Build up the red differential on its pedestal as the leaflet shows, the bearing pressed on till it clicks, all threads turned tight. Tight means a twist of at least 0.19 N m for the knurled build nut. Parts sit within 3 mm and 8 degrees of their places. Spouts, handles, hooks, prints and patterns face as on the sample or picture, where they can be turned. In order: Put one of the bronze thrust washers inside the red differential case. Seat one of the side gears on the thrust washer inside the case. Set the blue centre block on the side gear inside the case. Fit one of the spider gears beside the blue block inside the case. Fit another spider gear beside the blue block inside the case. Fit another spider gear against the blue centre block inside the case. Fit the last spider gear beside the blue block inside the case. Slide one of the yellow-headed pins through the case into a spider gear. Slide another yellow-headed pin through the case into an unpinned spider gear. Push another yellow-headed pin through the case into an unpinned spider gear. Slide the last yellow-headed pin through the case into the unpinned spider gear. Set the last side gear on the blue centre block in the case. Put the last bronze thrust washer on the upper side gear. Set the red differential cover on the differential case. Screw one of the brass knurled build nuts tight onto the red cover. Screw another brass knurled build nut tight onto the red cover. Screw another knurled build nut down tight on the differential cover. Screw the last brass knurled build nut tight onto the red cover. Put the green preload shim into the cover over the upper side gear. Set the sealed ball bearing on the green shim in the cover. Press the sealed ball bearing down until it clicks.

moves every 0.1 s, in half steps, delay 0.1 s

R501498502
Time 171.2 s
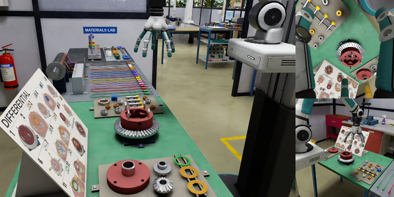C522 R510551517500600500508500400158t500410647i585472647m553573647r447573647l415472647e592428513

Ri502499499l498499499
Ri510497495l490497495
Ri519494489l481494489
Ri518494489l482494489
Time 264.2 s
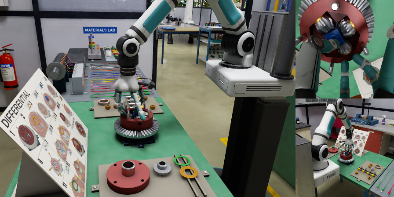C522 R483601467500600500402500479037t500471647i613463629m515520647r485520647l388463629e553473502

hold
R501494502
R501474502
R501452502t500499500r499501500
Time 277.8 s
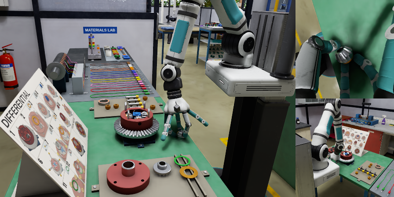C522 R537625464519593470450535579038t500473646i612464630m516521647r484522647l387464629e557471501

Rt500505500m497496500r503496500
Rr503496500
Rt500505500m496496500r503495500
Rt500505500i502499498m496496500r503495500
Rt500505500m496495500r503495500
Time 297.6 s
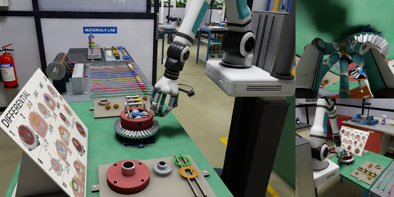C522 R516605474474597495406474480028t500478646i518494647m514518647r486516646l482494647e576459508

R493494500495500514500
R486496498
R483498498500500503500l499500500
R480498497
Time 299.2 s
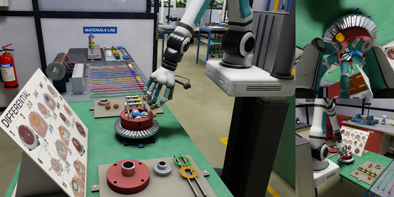C522 R509593473468594493408467480029t500477646i522493647m514518646r487518646l479493646e583456513

R480484577502500486500
R476508591502500486500
R472524596503500488500
R472530596504500489500
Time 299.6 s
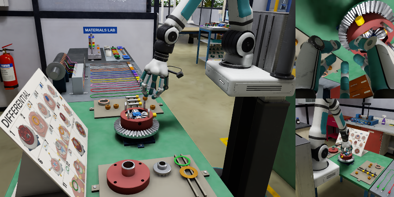C522 R504591490477597494405477480038t500473646i526492646m516521646r484522646l474492646e584455518

R475532596504500489500
R475530596504500489500
R475530596503500490500
R475532596503500490500
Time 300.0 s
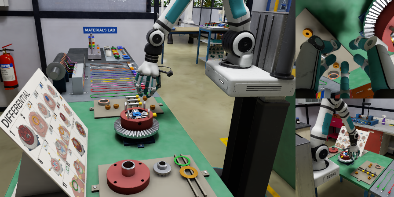C522 R499598510486599496403485479038t500473646i526491646m516522646r484522646l474492646e574458522

R476536595504500489500
R477542590503500488500
R479550578503500488500
R484556565504500489500
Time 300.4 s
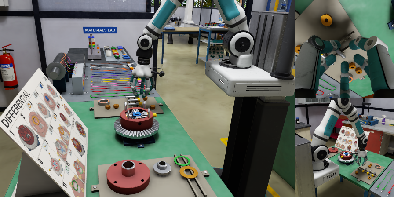C522 R494607529494600497402494479038t500473646i526491646m516522646r484522646l474492646e562463528

R491550542504500492500
R497540520504500495500
R501522504
hold
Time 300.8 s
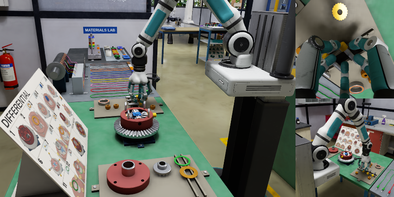C522 R492617537500600500402500479038t500473646i526491646m516522646r484522646l474492646e551471532

hold
hold
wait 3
R500498500
hold
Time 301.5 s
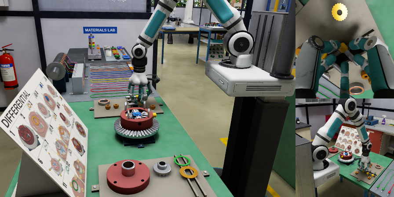C522 R492617537500600500402500479038t500473646i526491646m516522646r484522646l474492646e550471532

hold
hold
R501510502
R502522503500496500500
R502526503
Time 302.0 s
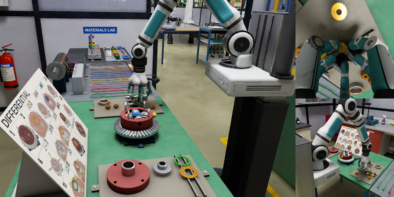C522 R491618537500600500402500479038t500473646i526491646m516522646r484522646l474492646e550472532

R504524502500496500500
R503514500
R501504502498498501500t500501500i499500500m499499500r500499500l501500500
Rt500504500i496501500m497497500r502497500l504501500
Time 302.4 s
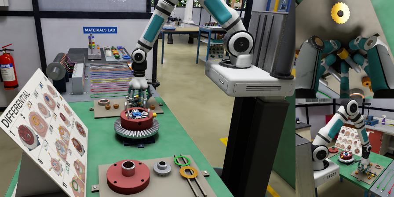C522 R492623537500600500403500476038t500473646i526491646m516522646r484522646l474492646e546475532

Rl504501500
Rt500504500i496501500m497496500r503497500l504501500
Rt500504500i496502500m497496500r503497500l504501500
Rt500504500i496502500m497496500r503497500l504501500
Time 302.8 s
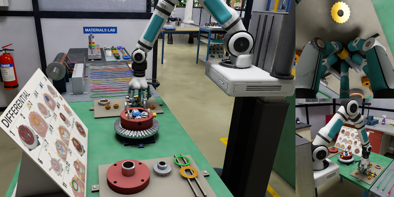C522 R491623537500600500403500476031t500477646i523492646m514519647r486519646l479493646e546475532

Rt500499500i496502500m500500499r500501500l504502500
Ri496501500m500501499r500501500l504502500
Ri496501500l504502500
Ri496501500l505501500
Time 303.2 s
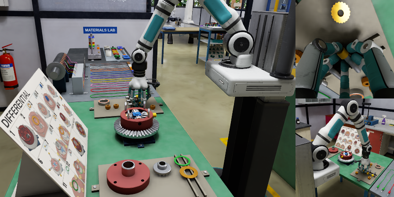C522 R492623537500600500403500476029t500478647i518494646m513518647r486519647l483495647e546475532

Ri495501500l505501500
Rt500502499i497501498m498498499r502497498l503501498
Rt500505498i493502496m495494497r505493496l507502495
Rt500506497i491503494m494492495r506491495l509503493
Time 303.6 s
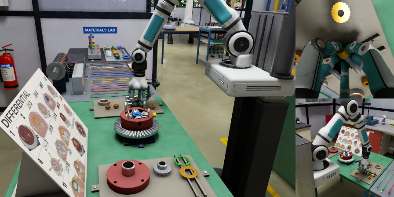C522 R492623537500600500403500476030t500477646i516495647m513518646r486519647l485495648e546475532

Rm495493496l509503495
Rr505495497
R503496500t500503499i492501496r505497498l509502496
R503490500m495496498
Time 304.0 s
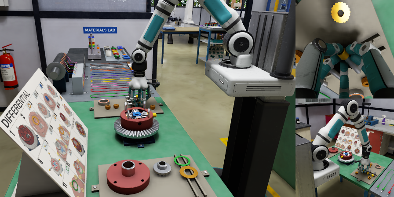C522 R492623537500600500403500476023t500481645i515496646m512515645r488515645l485496646e546475532

R503484500
R501472502m495496497l509501495
R500460500500496500500
R497452490500474500500r506497497l509500495
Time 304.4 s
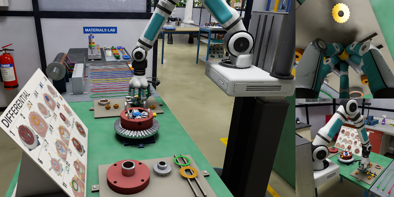C522 R492620537500600500403500476023t500481645i515496646m512515646r488515645l485496646e548473532

R495450476500446500500
R489458456500428500500
R484468439500420500500i491500496
R482476429500416500500
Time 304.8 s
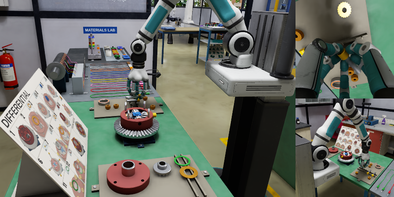C522 R490611532500600500416500445023t500481645i515496646m512515645r488515645l486496646e554468529

R482480426500414500500m494497498
R482480426498414501500
R484484429498416501500
R484492439498418501500
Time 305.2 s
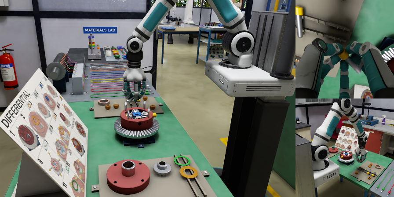C522 R486606516500600500465500406023t500481645i515495646m512515646r488515645l486496646e554468522

R489502448500424500500
R497508460500448500500m494497497r506498498l510499496
R506512471500472500500
R505506486498488501500
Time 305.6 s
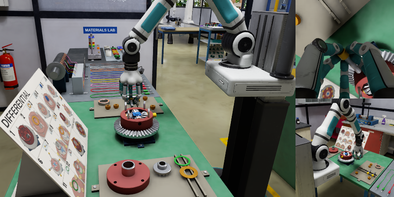C522 R484607504500600500516500401023t500481645i515495646m512515646r488515645l486496646e553470517

hold
R501498502
hold
R503498500
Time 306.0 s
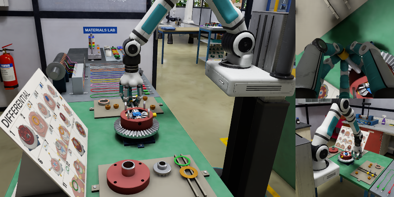C522 R484608502500600500521500402023t500481645i515495646m512515646r488515645l486495646e552470516

R505498496
R504500492499500498500i490499495m493498497l510499495
R504500489
R504498489
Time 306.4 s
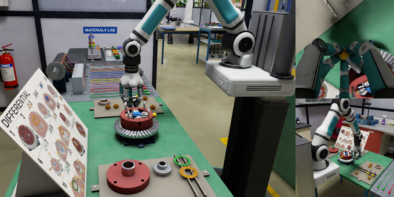C522 R484608500500600500521499402023t500480645i515495646m512515645r488515645l486495646e552471516

R504498489
R505498486
R505498484
R506498481i493499497m495499498r505499498l507499496
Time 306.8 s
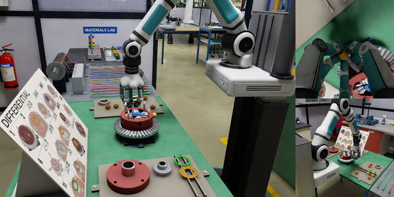C522 R485608497501600500521499402023t500480645i515495646m512515645r488515645l486495646e552471514

R507498482t500501500i498500499m498500500r502500500l503500499
R506498485t500499500i501500500m500501500r500501500l499500500
R504496492r500501500
R502496499497500500500r500501500
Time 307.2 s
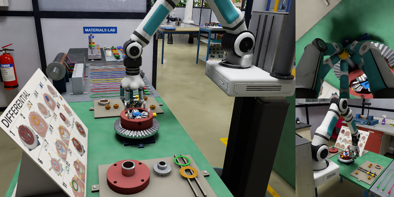C522 R486608493501600500521500402024t500479646i517495646m513515646r487515646l484495647e553471513

R501492502486500498500m500501500
R501486504474500495500
R502484506465500494500m499501500
R500484507464502492500l501499500
